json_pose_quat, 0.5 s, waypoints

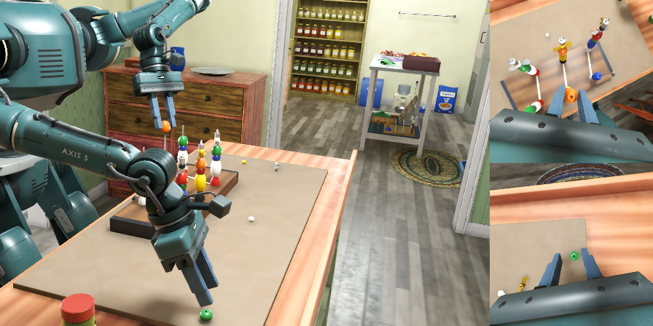R 656 -391 68, 42 8 -90, 18 -98 0, 38. L 388 4 211, 33 -25 -91, -61 -79 0, 25. Base. Camera 877 -997 508, -26 91 -33, 95 29 6
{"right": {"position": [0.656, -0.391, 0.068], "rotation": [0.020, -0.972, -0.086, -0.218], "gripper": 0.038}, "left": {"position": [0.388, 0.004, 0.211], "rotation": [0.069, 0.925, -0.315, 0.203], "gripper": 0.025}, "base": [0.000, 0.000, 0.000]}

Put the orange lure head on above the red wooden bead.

{"right": {"position": [0.657, -0.392, 0.059], "rotation": [0.019, -0.972, -0.086, -0.219]}, "left": {"gripper": 0.000}}
